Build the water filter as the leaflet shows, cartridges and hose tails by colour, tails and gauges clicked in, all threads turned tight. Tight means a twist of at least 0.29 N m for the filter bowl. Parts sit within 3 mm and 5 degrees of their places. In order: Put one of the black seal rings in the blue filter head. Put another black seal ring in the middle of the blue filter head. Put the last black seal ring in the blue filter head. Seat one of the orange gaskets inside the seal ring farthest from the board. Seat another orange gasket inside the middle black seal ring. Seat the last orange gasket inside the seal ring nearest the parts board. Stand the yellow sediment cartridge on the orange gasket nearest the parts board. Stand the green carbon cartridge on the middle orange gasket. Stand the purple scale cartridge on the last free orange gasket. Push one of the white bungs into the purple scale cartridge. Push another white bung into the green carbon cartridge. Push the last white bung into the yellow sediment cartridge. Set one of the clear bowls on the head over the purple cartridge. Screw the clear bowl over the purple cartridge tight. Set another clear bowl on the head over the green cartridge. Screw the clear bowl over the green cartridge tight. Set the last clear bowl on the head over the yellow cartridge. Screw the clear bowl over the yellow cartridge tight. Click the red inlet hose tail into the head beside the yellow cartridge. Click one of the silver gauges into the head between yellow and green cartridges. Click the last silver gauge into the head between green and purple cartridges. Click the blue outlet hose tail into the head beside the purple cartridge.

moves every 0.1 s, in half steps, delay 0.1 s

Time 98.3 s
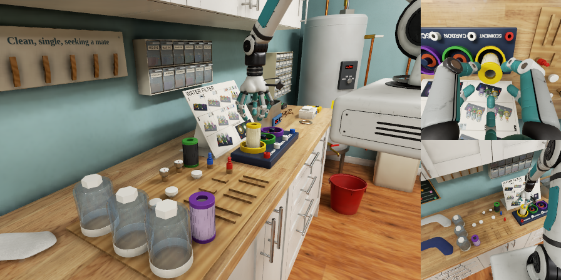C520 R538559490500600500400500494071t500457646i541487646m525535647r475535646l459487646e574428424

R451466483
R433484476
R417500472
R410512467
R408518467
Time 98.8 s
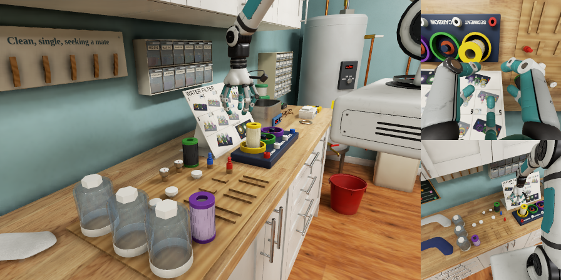C520 R521554484500600500400500494070t500457646i541487646m525535647r475535646l459487646e569426420

R408520467
R408522467
R410524467
R412524469
R417522472
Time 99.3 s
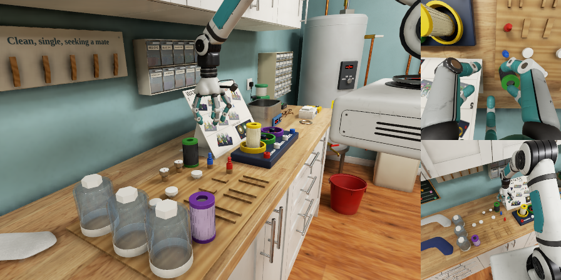C520 R495560475501600500400501494070t500457646i541487646m525535647r475535646l459487646e555435419

R429520476
R445516481
R465510486
R480504491
hold
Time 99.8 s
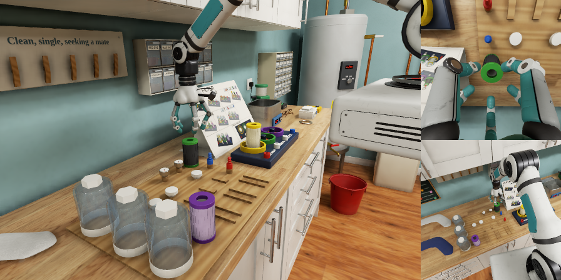C520 R478565470500600500400500494070t500457646i541487646m525535647r475535646l459487646e545444418

R502498500
hold
hold
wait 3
R504498502
hold
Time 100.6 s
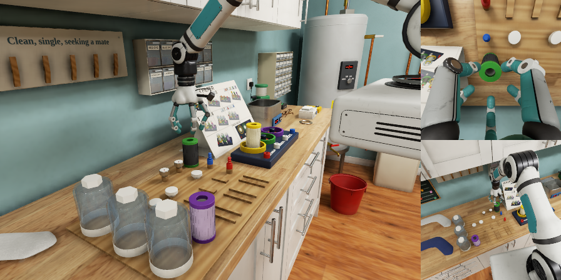C520 R477565469500600500400500494070t500457646i541487646m525535647r475535646l459487646e544445417

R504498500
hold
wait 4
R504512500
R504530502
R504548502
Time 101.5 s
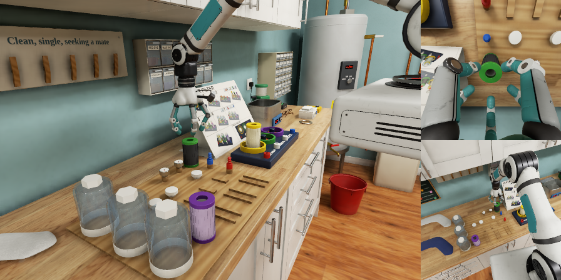C520 R478567470500600500400500494070t500457646i541487646m525535647r475535646l459487646e544445418

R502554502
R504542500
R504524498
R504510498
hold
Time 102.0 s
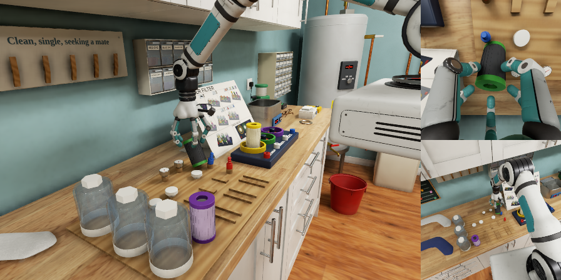C520 R478578470500600500400500494070t500457646i541487646m525535647r475535646l459487646e541452420

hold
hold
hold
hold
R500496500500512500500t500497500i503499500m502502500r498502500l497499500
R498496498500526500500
